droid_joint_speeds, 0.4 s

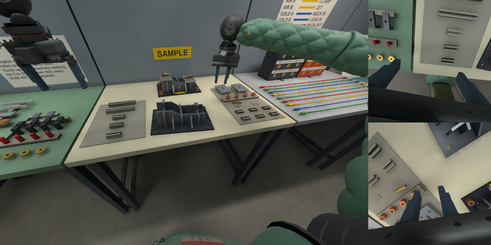R joints 109 57 -93 112 -76 97 -104, 700 -285 136, 0 0 -100, 36 93 0, 34. L joints 143 62 -121 124 -62 92 53, 571 312 214, 0 0 -100, -4 -100 0, 110. Torso joints 477. Camera 142 -13 390, 73 -12 -67, -16 -99 0

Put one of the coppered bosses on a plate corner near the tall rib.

[-0.14, 0.19, -0.04, -0.12, -0.17, -0.07, -1.01, 0.69, 0.00, 0.00, 0.00, 0.00, 0.00, 0.00, 0.00, 0.00, 0.000]
